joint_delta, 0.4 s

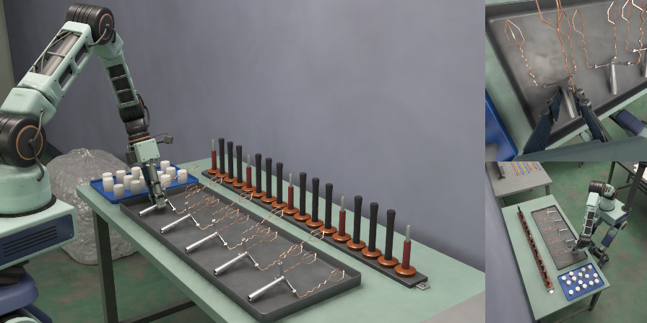R joints -17 49 11 97 -35 49 68, 499 120 38, -1 -34 -94, -29 -90 33, 28. Torso joints 303. Base. Camera -505 -1156 696, 70 64 -32, 67 -74 -2

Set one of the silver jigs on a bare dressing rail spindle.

R500500500499500501499472 B500500500
